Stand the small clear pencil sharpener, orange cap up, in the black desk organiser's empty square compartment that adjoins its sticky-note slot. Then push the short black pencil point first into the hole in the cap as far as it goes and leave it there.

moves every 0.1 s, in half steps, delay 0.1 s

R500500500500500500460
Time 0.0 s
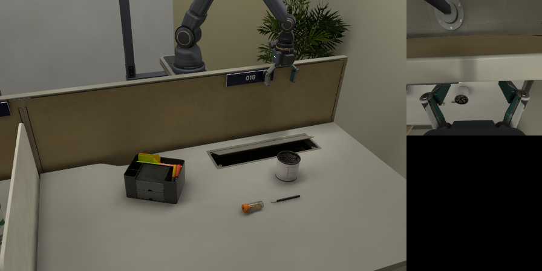C532 R575647579500600500595500532096e523538592

R497498495500502500460
R495492487502506498460
R489492475505514497500
R485498464505522495460
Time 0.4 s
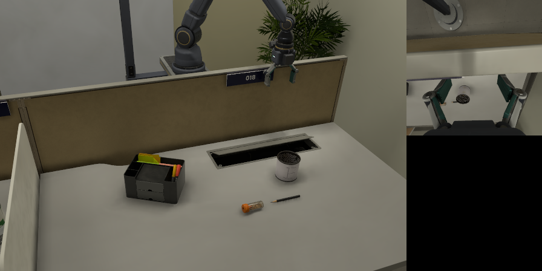C532 R573646576501600502596498527084e521537591

R479506448507530495462
R472510432510534494500
R467516419510534494500
R464520412508532493500
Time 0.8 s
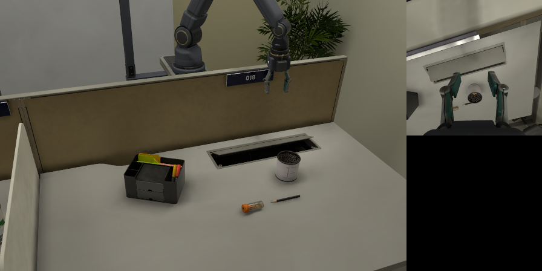C532 R568648562507599507600493503048e519538584

R461524408508530493500
R461524408507528495500
R463526408507528495500
R463528408507528495500
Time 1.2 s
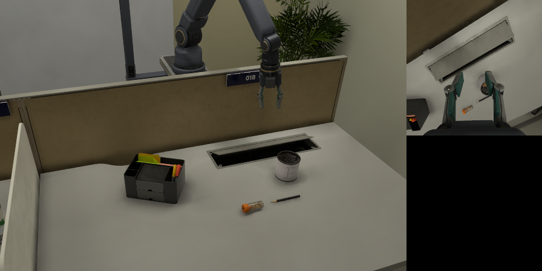C532 R559653542513598511597489480046e517542571

R462530410505526495500
R460530409505524495500
R463530408505524495500
R463532408505526495500
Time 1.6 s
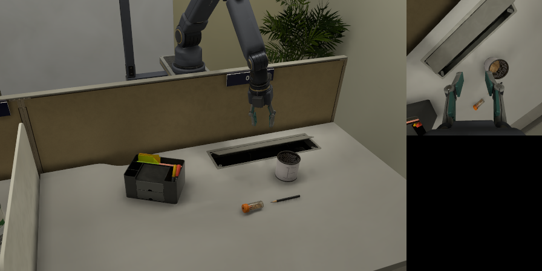C532 R550661519520597514590487459046e514550557

R462534410505526495500
R462534410505524495500
R465534408505526495500
R464536410507526495500
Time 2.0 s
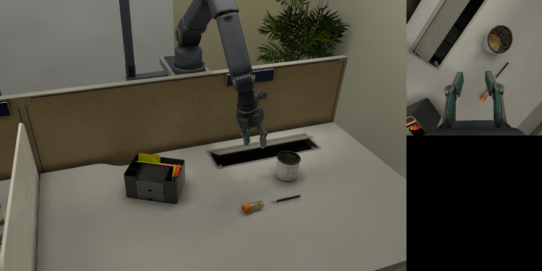C532 R542668501526596514581486444046e510561544

R464538410507528495500
R464538410505530495500
R468540413505530495500
R469542416508532493500
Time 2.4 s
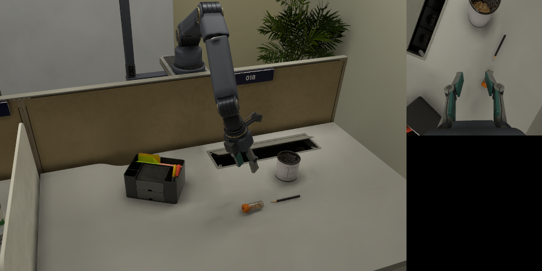C532 R535676482532594513567488427046e505578533

R473542425508534493500
R477540436508534493500
R486534452508532493500
R493526468505526495500
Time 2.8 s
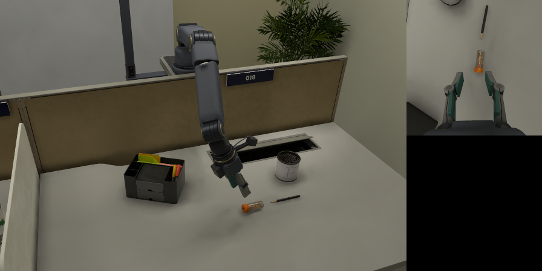C532 R529685468540591511546491412046e500596526

R498520481503518497500
R500516490500510498500
R501510496
R502504500500502500500
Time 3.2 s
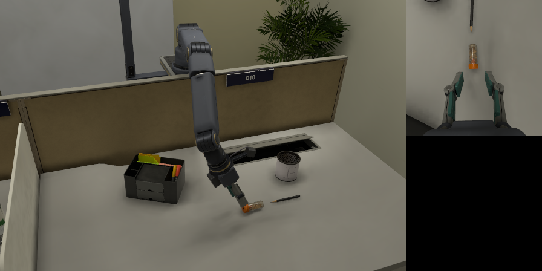C532 R529688465542590509538491408046e499601525

hold
hold
hold
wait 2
R510516502
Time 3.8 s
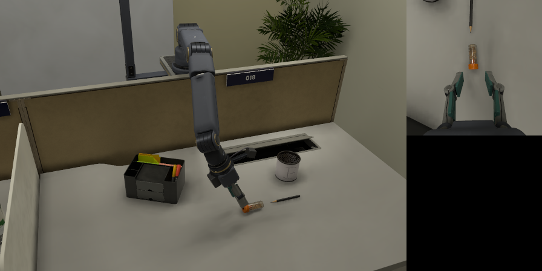C532 R529688465542590509537491408046e499601525

R519532506
R521540507
R517538506
R511530505
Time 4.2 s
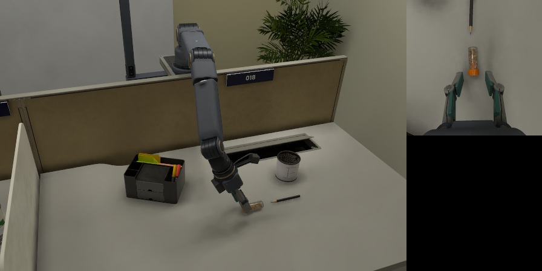C532 R533697466542590509537492408046e501607525

R506520501
R502510500
hold
hold
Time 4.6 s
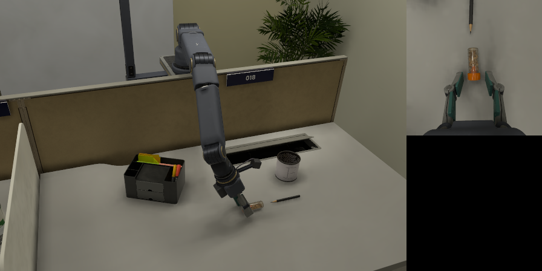C532 R534699467542590509537491408046e501609525

hold
R500500500500500500478
hold
hold
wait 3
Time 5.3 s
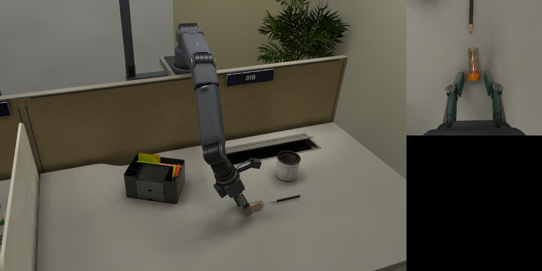C532 R534699467542590509537491408035e501609525

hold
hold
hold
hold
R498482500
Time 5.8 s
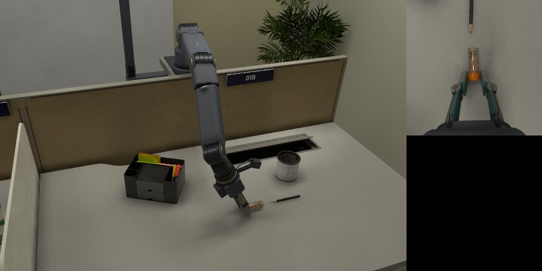C532 R534699467542590509537491408027e501609525

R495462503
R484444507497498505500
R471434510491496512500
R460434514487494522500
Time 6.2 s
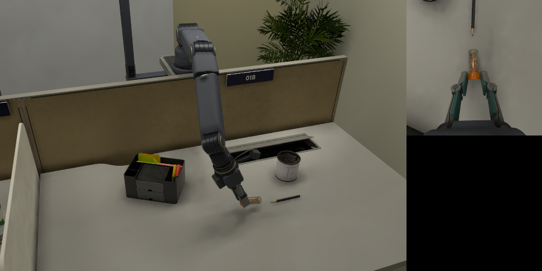C532 R530688468538592506539490408027e501594527

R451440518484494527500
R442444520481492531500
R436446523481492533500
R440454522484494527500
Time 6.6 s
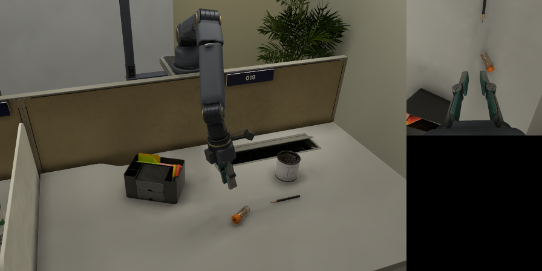C532 R518675472517598494546487412024e506573535

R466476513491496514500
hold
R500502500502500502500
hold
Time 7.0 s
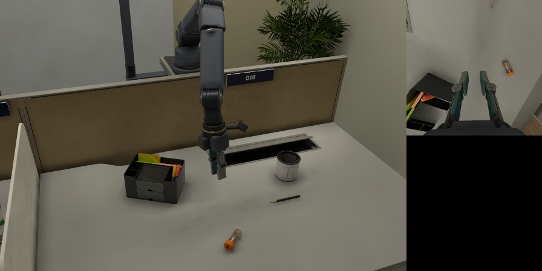C532 R514672474511599490549486414024e507568538

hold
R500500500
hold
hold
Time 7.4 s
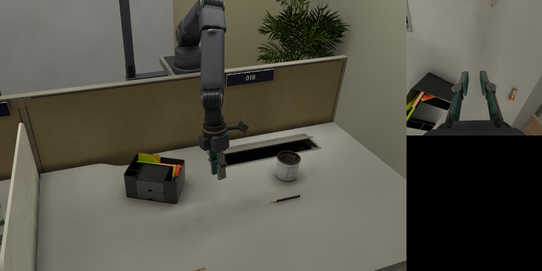C532 R514672474510599490549487414024e507569538

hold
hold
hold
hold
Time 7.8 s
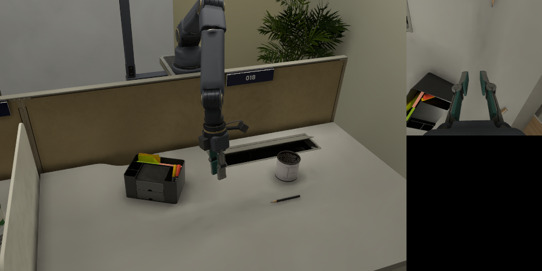C532 R514672474510599490549487414024e507569538

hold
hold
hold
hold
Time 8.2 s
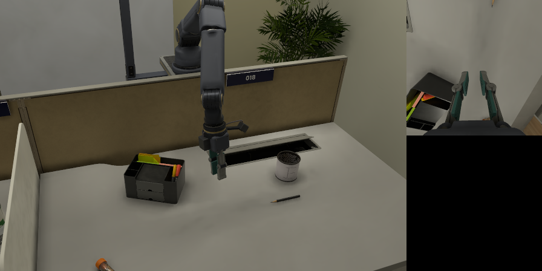C532 R514672474510599490549487414024e507569538

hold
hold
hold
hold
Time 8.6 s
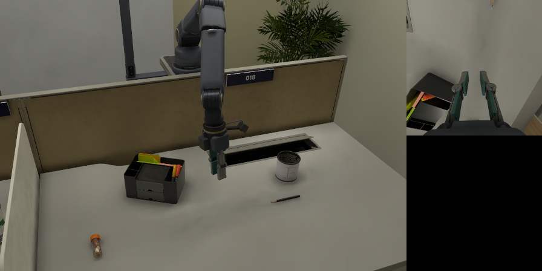C532 R514672474510599490549487414024e507569538

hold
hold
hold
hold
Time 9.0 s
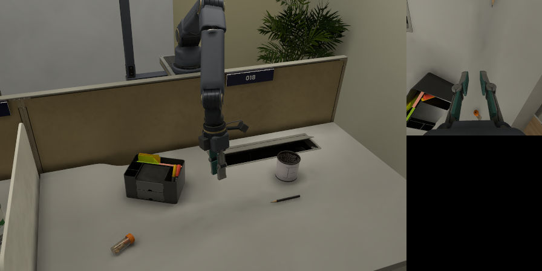C532 R514672474510599490549487414024e507569538

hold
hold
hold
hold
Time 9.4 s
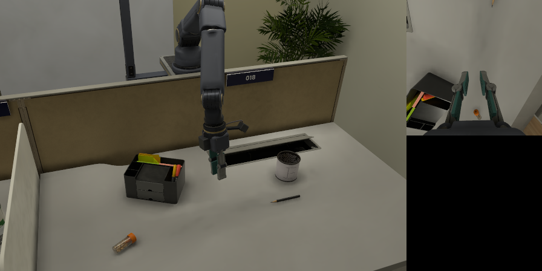C532 R514672474510599490549487414024e507569538

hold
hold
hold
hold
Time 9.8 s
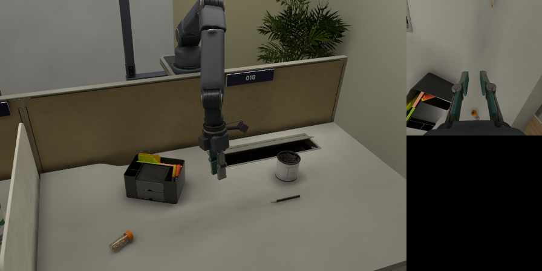C532 R514672474510599490549487414024e507569538

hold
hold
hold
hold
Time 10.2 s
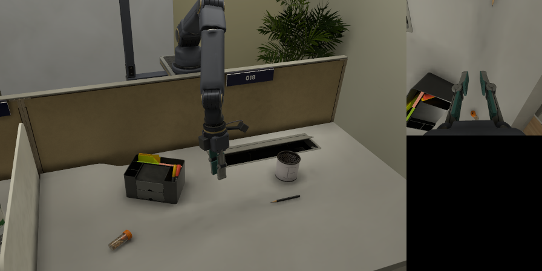C532 R514672474510599490549487414024e507569538

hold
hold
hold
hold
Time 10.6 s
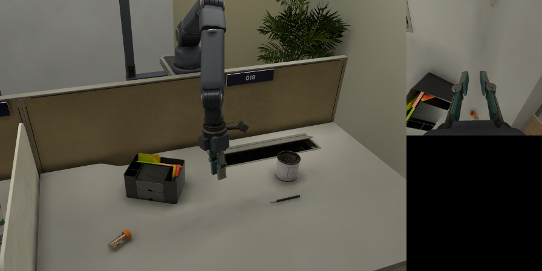C532 R514672474510599490549487414024e507569538

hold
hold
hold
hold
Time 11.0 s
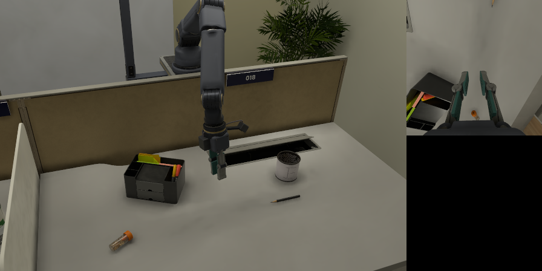C532 R514672474510599490549487414024e507569538

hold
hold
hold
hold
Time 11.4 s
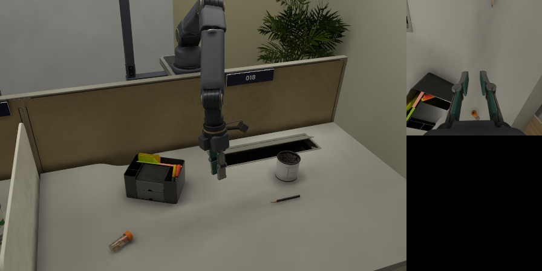C532 R514672474510599490549487414024e507569538

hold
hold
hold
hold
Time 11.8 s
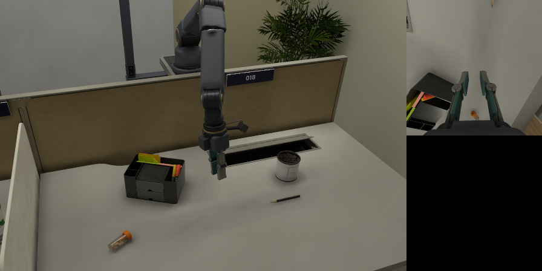C532 R514672474510599490549487414024e507569538

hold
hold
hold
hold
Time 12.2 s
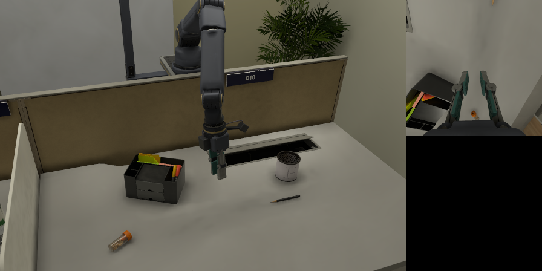C532 R514672474510599490549487414024e507569538

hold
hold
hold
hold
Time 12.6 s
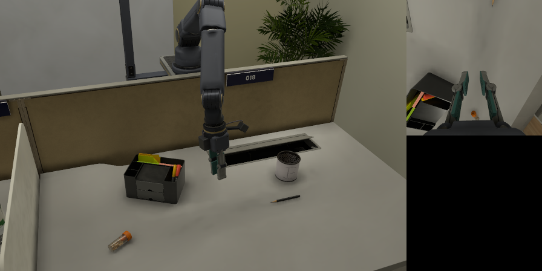C532 R514672474510599490549487414024e507569538

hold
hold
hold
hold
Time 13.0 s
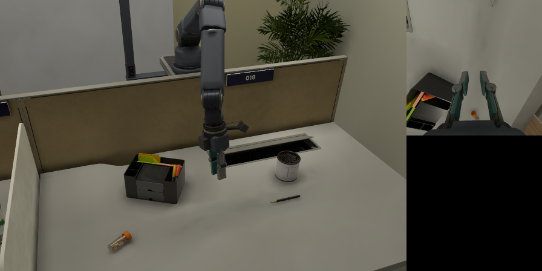C532 R514672474510599490549487414024e507569538

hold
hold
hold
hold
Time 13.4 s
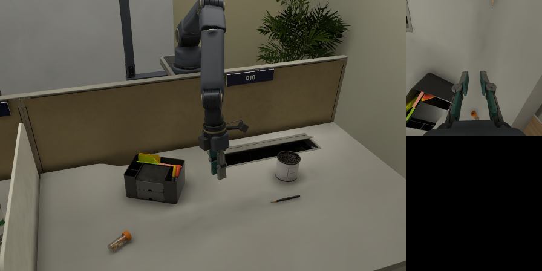C532 R514672474510599490549487414024e507569538

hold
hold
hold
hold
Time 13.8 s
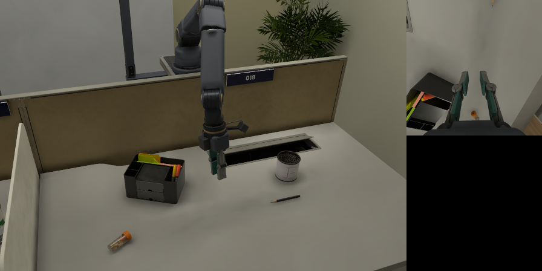C532 R514672474510599490549487414024e507569538

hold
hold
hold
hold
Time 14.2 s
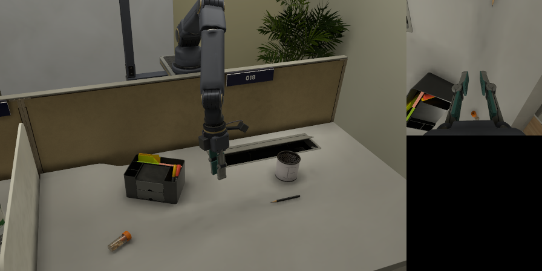C532 R514672474510599490549487414024e507569538

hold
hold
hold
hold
